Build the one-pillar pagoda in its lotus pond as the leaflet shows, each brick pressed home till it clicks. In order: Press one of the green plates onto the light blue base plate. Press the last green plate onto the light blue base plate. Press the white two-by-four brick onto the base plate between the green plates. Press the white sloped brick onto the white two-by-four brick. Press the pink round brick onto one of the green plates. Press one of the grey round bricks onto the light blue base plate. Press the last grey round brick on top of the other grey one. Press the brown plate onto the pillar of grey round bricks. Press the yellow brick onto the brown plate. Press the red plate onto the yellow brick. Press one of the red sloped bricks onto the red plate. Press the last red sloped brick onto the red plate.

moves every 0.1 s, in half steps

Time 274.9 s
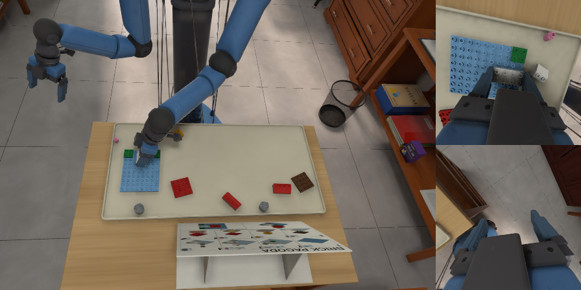C557 R376704424472594479409481536094e449688478 L458730381465594498494500600062e526675446

L500500500500500500500
hold
hold
hold
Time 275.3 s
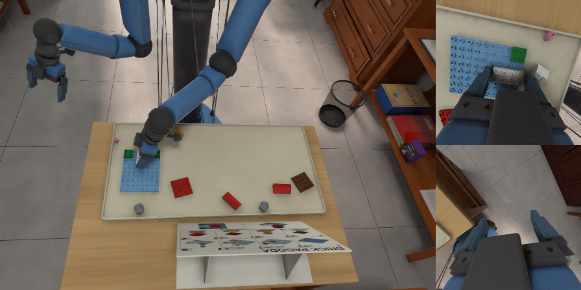C557 R376704424472594479409481536094e449688478 L459730381466594498495500600073e526675446

R504500498500498502460 L502494500
R523504484500490500460 L506472498500498500500
R548508469502478500460 L516452495500496500500
R571512453502462500500 L547450483498486498500
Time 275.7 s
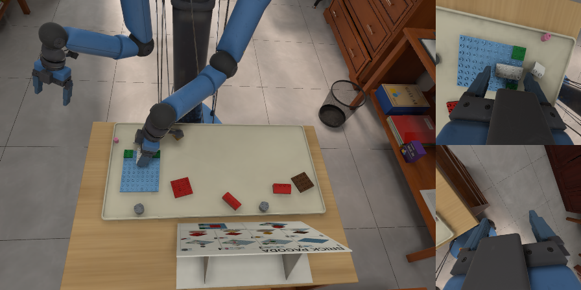C557 R383706419474594476405480524080e450688480 L461723380466594497492500600073e527675447

R588514444504450500460 L578458469498476496478
R596516443506442500468 L596474461496470494500
R597516449506438498500 L601490459496466494500
R593516457508436495500 L601498459496462496500
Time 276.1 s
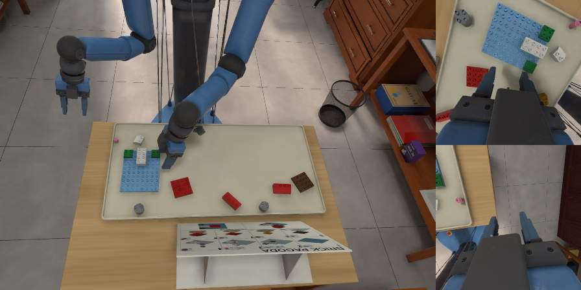C557 R404709407486595472404480479042e451688484 L483718371471595486467504594051e534679448

R594516463508436495500 L601498459496460498500
R594514467508436493500 L601498459496460498500
R597514475507436491500 L603496459496458498500
R599514483507436489500 L603498459496456500500
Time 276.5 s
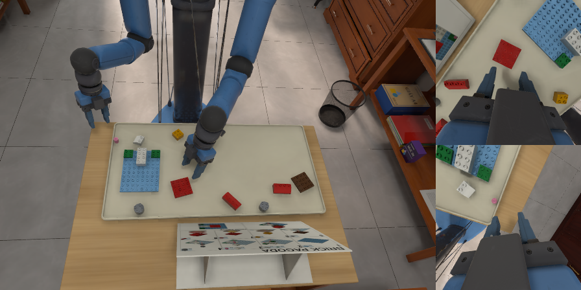C557 R423712401502597475421486440041e449688484 L503718363477594476443506582051e542681450

R603516489507438487500 L603496459496456502500
R608520491507440485500 L602496461496458502500
R604526493507444483500 L602498461496458502500
R584536494505456486500 L602498461498458504500
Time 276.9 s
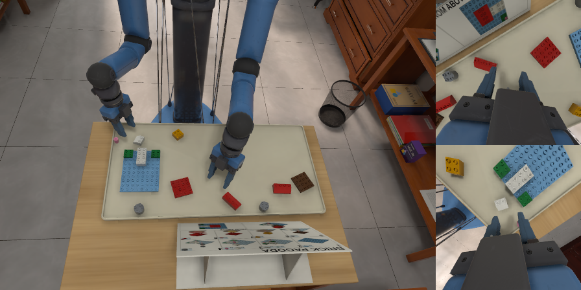C557 R448718399522597487459497409041e447688481 L529717353485593467416506555051e548681450

R558542498503470488500 L602496461498460506500
R530536500502484494500 L602496461498462504500
R510526499 L602496461498464504500
R500512500 L602500463498468506500
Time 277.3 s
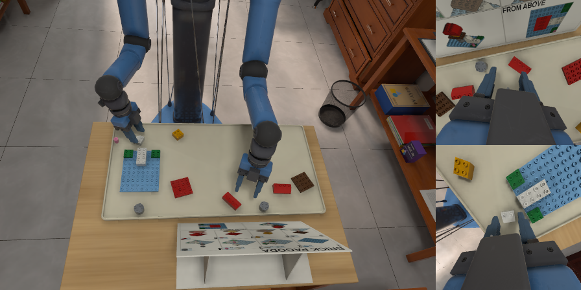C557 R454725399527596491468500405041e447688481 L552716344491592463404503528051e554679445

L598508465500472504500
L576522473500478502500
R500500500 L553534480500484502500
L525532490
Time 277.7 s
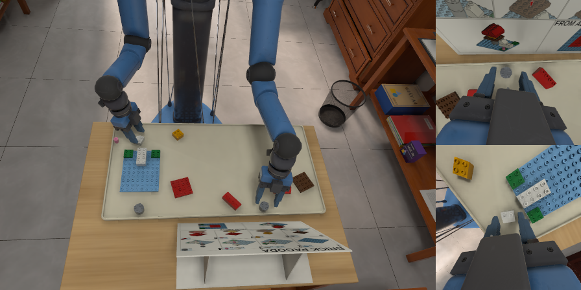C557 R454725399527596490468499405041e447688481 L567722338495592462401500514051e560676440

L506524500498498500500
L500512502
hold
L498500500
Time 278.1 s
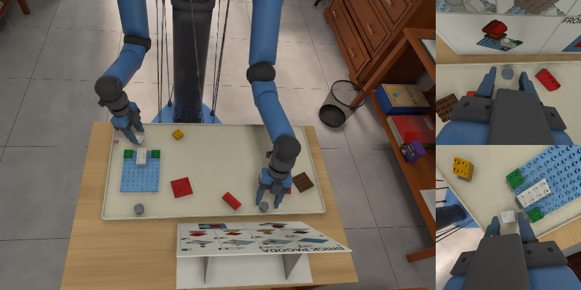C557 R454725399527596490468499405041e447688481 L568724338495592461401500513051e560676440

hold
hold
hold
R500518502500502498500
R500536502
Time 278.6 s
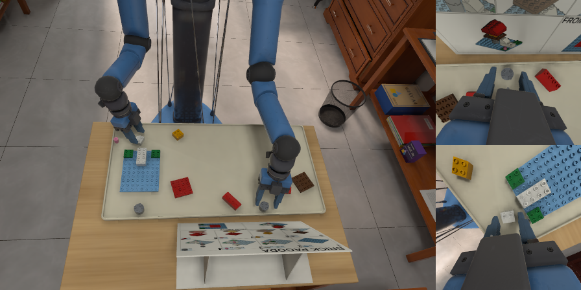C557 R454726399527596490468499405041e447688482 L567725338495592461401500513051e560677440

R500536502
R500528500500500500460
R500516500
hold
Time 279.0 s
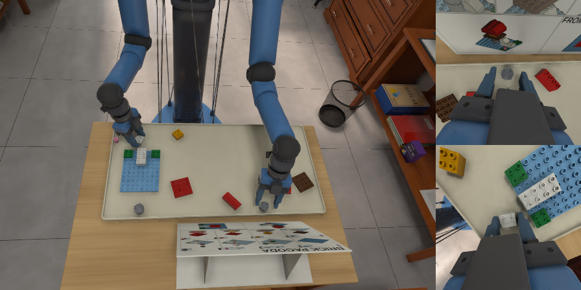C557 R454733399528596490467500405041e447688483 L567725338495592461401500513051e560677440

hold
hold
hold
R500496500
R500474500500504500500
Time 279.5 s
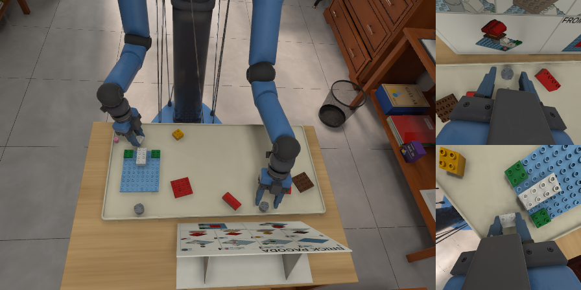C557 R454733399528596490467500406031e447688483 L567725338495592461401500513051e560677440

R502452496500512502500
R503450488502532504500
R504458478504552504500
R506470472502560504500
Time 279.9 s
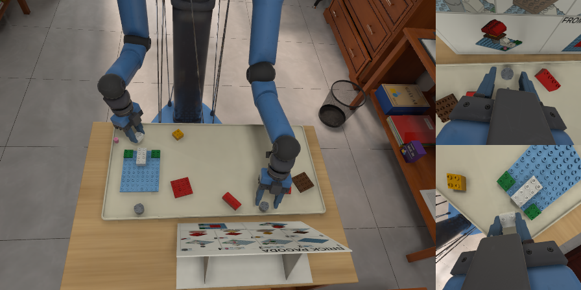C557 R454724397524596487451500413031e446688481 L567725338495592461401500513051e560677440

R508480467500560504500
R508488463500560502500
R509494463498562500500
R509498461496562498500
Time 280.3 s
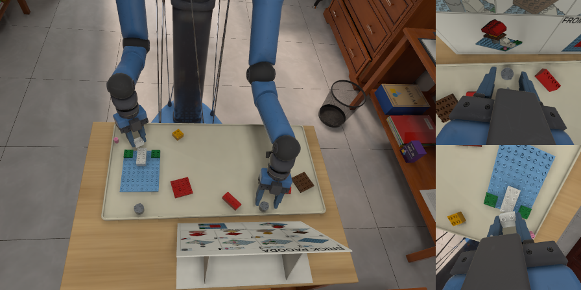C557 R456720388512597477413499450031e446688477 L567725338495592461401500513051e560677440

R509500461496560496500
R509502463496554496500
R510504465496544498500
R508506471496528498500
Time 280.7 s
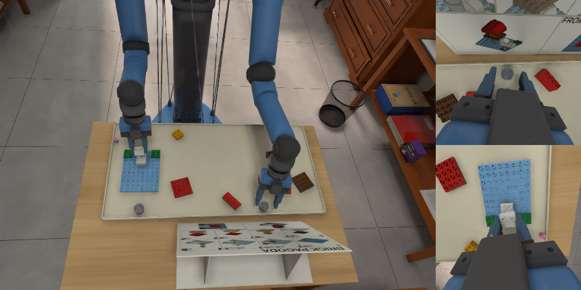C557 R458720381504596472401500485031e447688472 L567725338495592461401500513051e560677440

R507510479498512498500
R503516490
R502518496
hold
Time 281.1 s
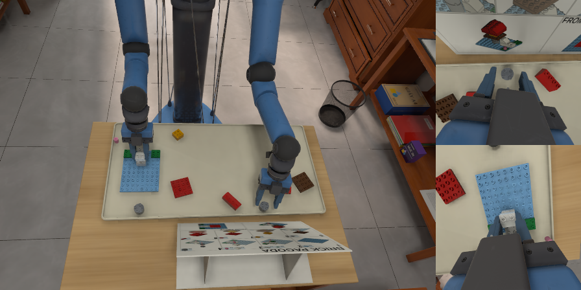C557 R460724377502596470400500494031e447688471 L567725338495592461401500513051e560677440

R500502500
hold
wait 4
R500504500
R498508498
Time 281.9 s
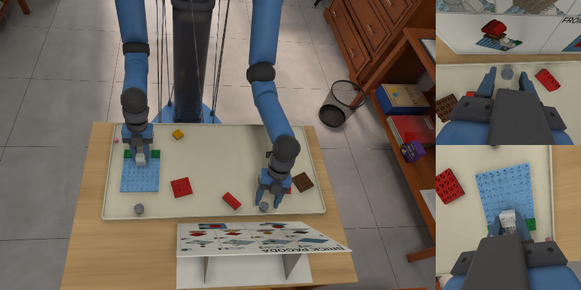C557 R460724377502595470400500494031e447688471 L567725338495592461401500513051e560677440

R498508498
R500506500
R500508502
R500512502502500500500
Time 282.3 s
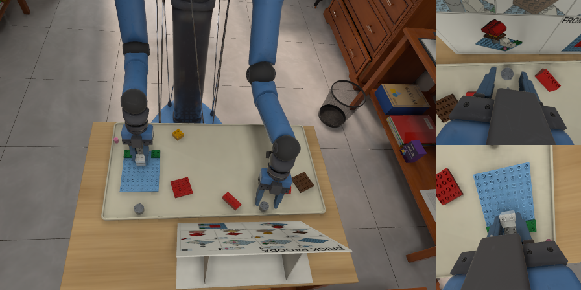C557 R459726376502595470400500494031e447688471 L567725338495592461401500513051e560676440

R500516502
R498522504504500500500
hold
hold
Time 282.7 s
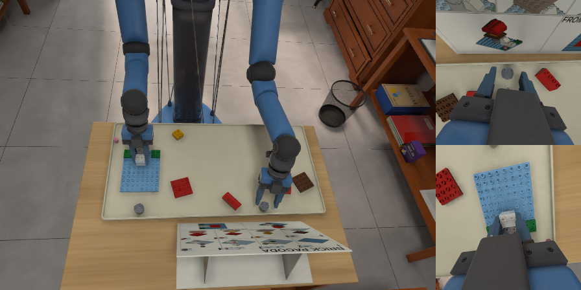C557 R459726376502596471400500494031e447688470 L568724339495592461401500513051e560676440

R498520504
R498518504504500500500 L500500498
R498514504
R498510504502500500500
R500506502500500500500
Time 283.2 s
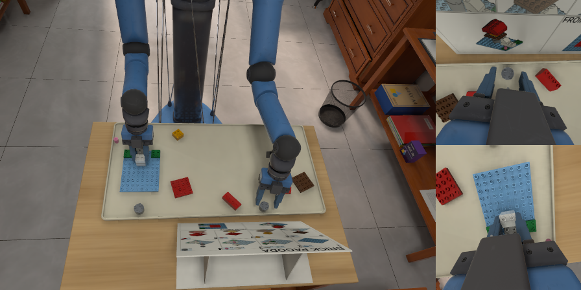C557 R459726376502596471400500494031e447688470 L568725339495592461401500513051e560677440

R500502502
R500500502
R500496500500500500500
R500492500
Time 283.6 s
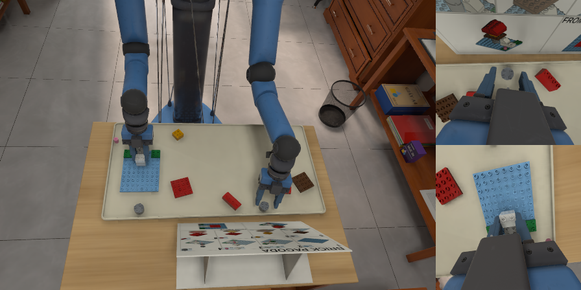C557 R459726376502596471400500494031e447688470 L567725338495592461401500513051e560677440

R500492500
hold
hold
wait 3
R500502502
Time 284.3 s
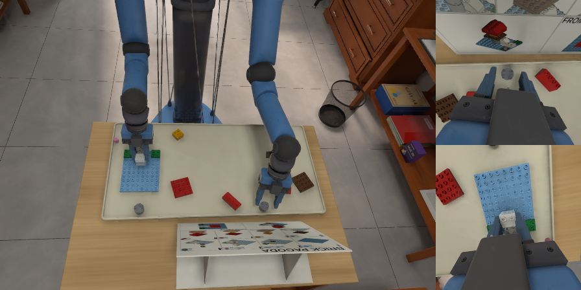C557 R459725376502596471400500494031e447688470 L568725338495592461401500513051e560677440

R500504502
R500506500
R500506500
R500508500
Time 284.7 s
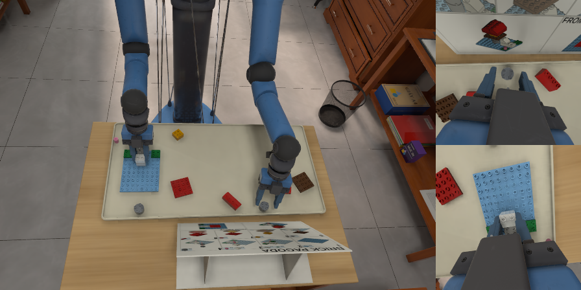C557 R459726376502596471400500494031e447688471 L568725338495592461401500513051e560677440

R500510502
R500514502
R498518504504500500500
R498518504
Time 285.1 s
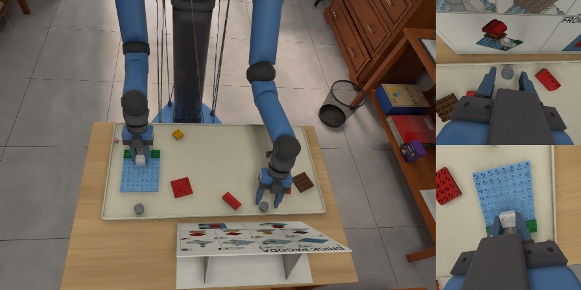C557 R459727376502596470400500494031e447688471 L568724339495592461401500513051e560676440

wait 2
R500508502502500500500
R500502500500500500511
R500500500
hold
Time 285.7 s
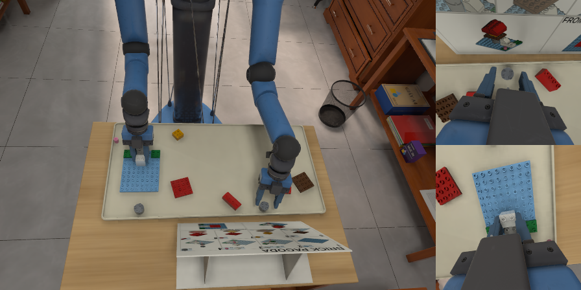C557 R459727376502595470400500494031e447688471 L567725338495592461401500513051e560677440

hold
hold
hold
R500496500
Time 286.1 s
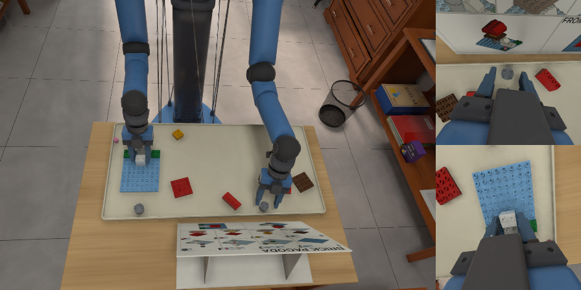C557 R459727376502596470400500494042e447688471 L568725338495592461401500513051e560677440

R498474502500498502500
R496454504500492504500
R487456511501472514500
R475468518504454522494
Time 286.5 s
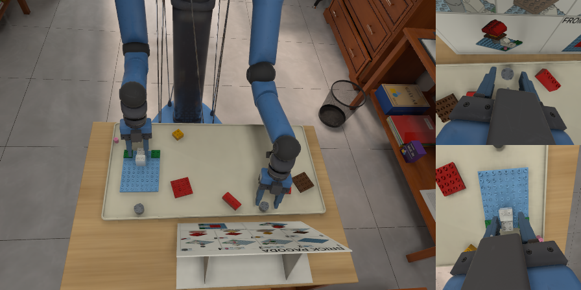C557 R457718378499596471402492479042e447688470 L568725338495592461401500513051e560677440

R469480522506448526500
R470490524508446526500
R472496524510446525500
R471500522510446525500
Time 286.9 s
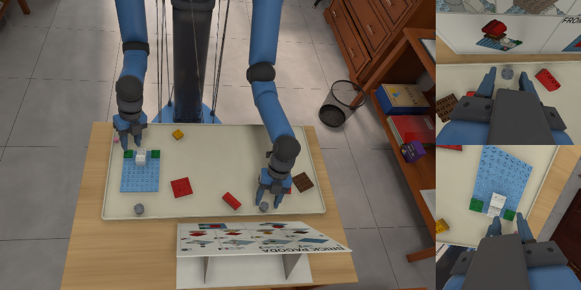C557 R451716383491596475422478441036e447688472 L567725338495592461401500513051e560677440

R471502520512446525500
R473502522516448523500
R473504522515448521500
R473504522517446521500
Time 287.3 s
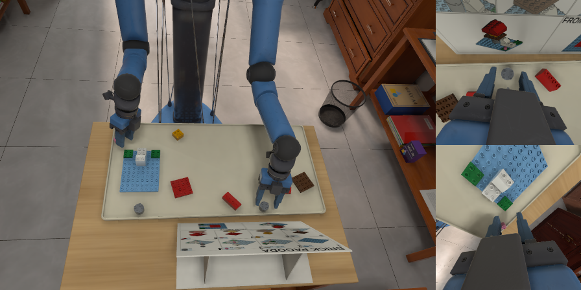C557 R444717388484597481457476413036e446688474 L568725338495592461401500513051e560677440

R471504522519446521500
R471506522521448521500
R472510524523448518500
R470512524523448516500
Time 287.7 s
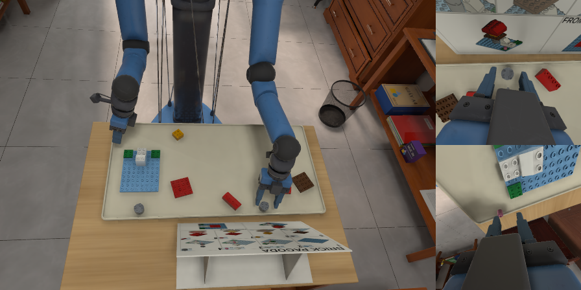C557 R438719393476596489499488401036e446688475 L568725338495592461401500513051e560677440

R470516524521456515500
R474522524519466511500
R485524515510480505500
R494520504
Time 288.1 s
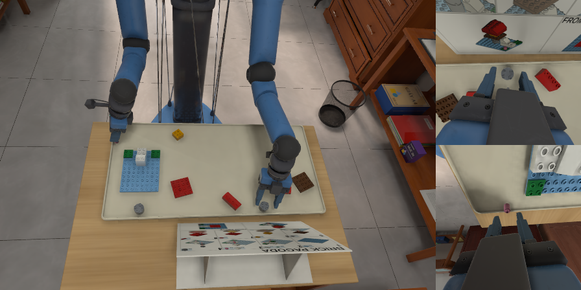C557 R433724397472596494521500402036e446688478 L567725338495592461401500513051e560677440

R498512500
hold
hold
hold
R500514502
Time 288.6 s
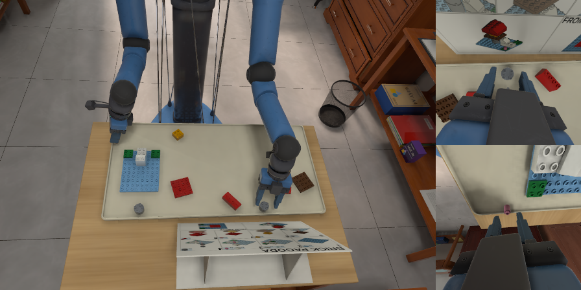C557 R433725397472596493521499402036e446688478 L568725338495592461401500513051e560677440

R498530502
R498532500
R500524500500500500464
R500514502
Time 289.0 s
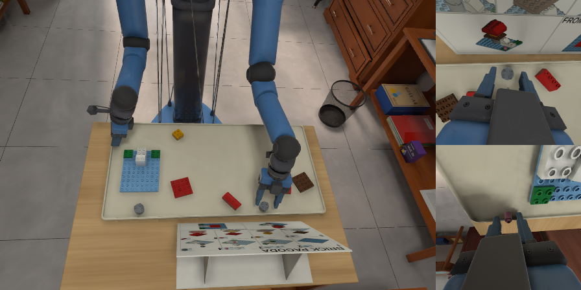C557 R433731397471596494521500402036e446688480 L568725338495592461401500513051e560677440

hold
hold
hold
hold
R502494498
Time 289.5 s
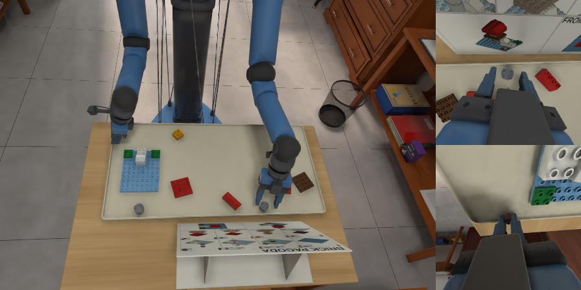C557 R433732397472596494521500402014e446688480 L568725338495592461401500513051e560677440

R508472497500498500500
R520452495498490498500
R547454487496470496500
R577464477492450497500
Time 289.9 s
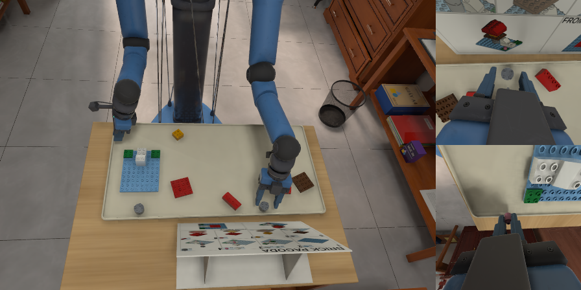C557 R438724396474596489531498405014e446688479 L567725338495592461401500513051e560677440

R586476474492440497500
R585488476496436498500
R583494476498438502500
R579496479502442504500
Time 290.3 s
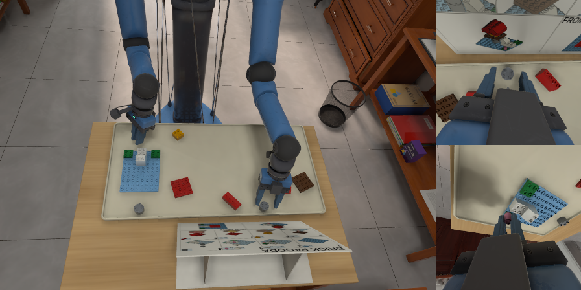C557 R457720390482595475571495430014e446688478 L568725338495592461401500513051e560677440

R569500483504454506500
R557506486504466504500
R543512489504478502500
R530518494504488502500
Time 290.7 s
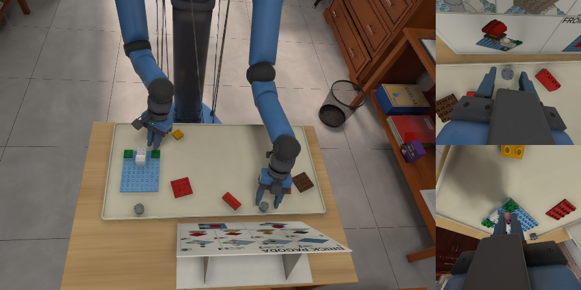C557 R470721387486596474588499452014e448688472 L568725338495592461401500513051e560677440

R514522497502494500500
R504524500
R500516500
R500504500
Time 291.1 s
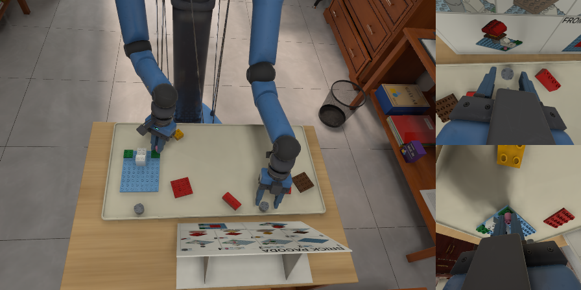C557 R472726386487596474589500455014e448688472 L567725338495592461401500513051e560677440

hold
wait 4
R500502500
R498506500
R498508500
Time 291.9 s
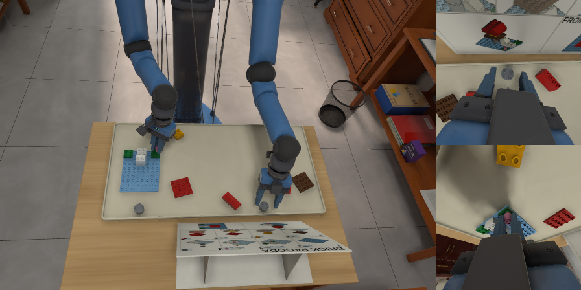C557 R472726386487596474589500455014e448688473 L568725338495592461401500513051e560677440

R498508502
hold
R500500500
R502500498
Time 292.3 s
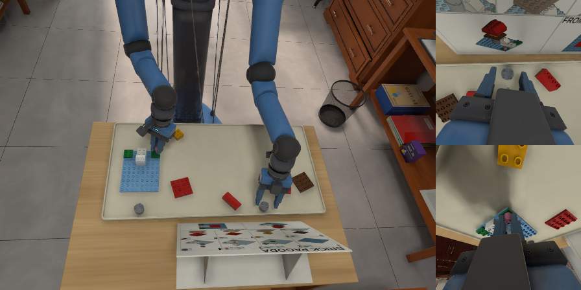C557 R472728386487596474589500455014e448688473 L568725338495592461401500513051e560677440

hold
R500504500
R500506500
R498510500
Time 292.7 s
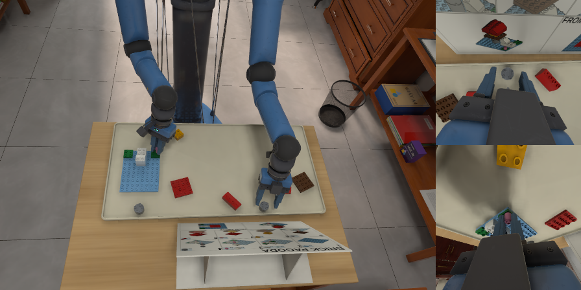C557 R472728386487596474589500455014e448688473 L568724339495592461401500513051e560677440

R498510502
hold
hold
R500504500 L500516498
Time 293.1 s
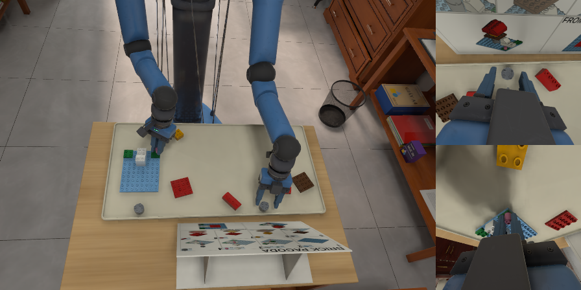C557 R472729386487596474589500455014e448688473 L568725339495592461401500513051e560677440

R500500500 L500530498
L500530498
R500500500500500500511 L500524500500498500460
L500512500500498500460
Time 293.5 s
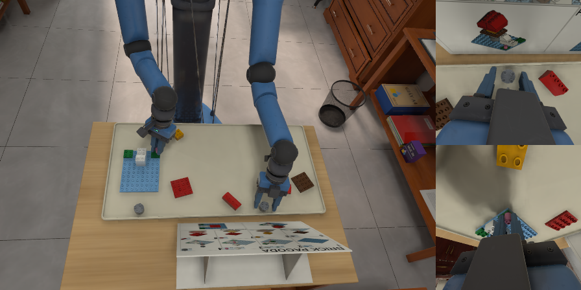C557 R472729386487596474589500455014e448688473 L568731338495592461401500513051e560677440

L498504500500500500460
L500498500500500500460
L500498500500500500468
hold
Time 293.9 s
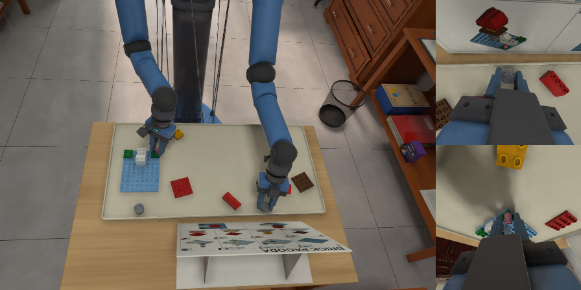C557 R472729386487596474589500455025e448688473 L567731338495592461401500513030e560676440

R500494500 L500496500
R496472500498502500500 L496474502
R488450497498510498500 L486450505
R467446490495530490500 L455448511502498500500
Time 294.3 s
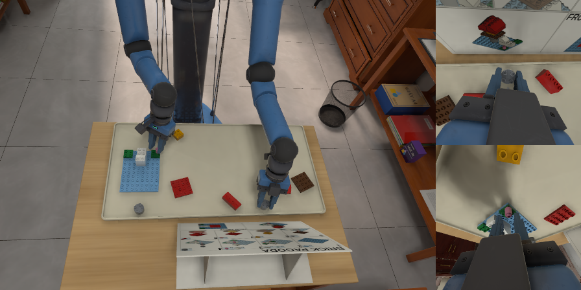C557 R471723386487596474588499452025e448688472 L566726338495592461401500513030e559677441

R449454483491548485500 L421460519504498502500
R439468482489556483500 L401476523506496502500
R436478480489558483500 L397490523504496502500
R441484482489558483500 L399498525504496502500
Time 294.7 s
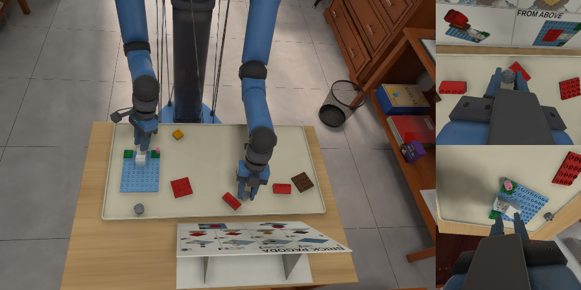C557 R458715382488595471560484422025e448688471 L546720343495593464400499510030e552678443

R447488484489558481500 L399500525504496502500
R447490484491558481500 L399498525502496502500
R449490483491558483500 L399498525502494502500
R449490485491558483500 L397498525502494502500
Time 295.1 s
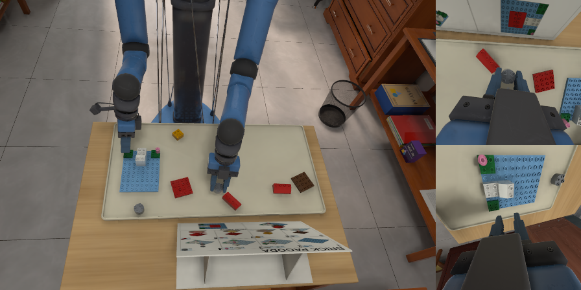C557 R446713378489594469517471406025e447688470 L524719349496594466400498506030e544679445

R449492485491556481500 L397498525502494500500
R451492485491556481500 L399498523500496500500
R451490485491558483500 L399498523498496500500
R451490485493558482500 L399498525498494500500
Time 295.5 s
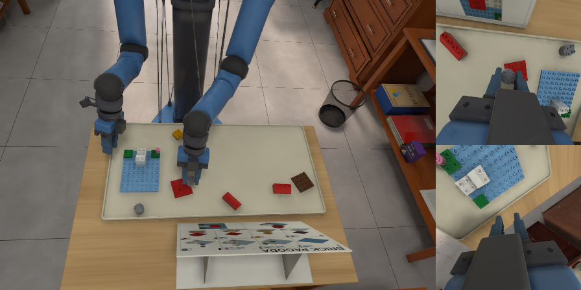C557 R435711375489594467470465411025e446688467 L501719354498594466400498502030e535678446

R451490485493558480500 L399498525498494500500
R451490485491558481500 L401496523496494500500
R451492485491558481500 L403498523496496498500
R449490485493558480500 L411500520498496498500
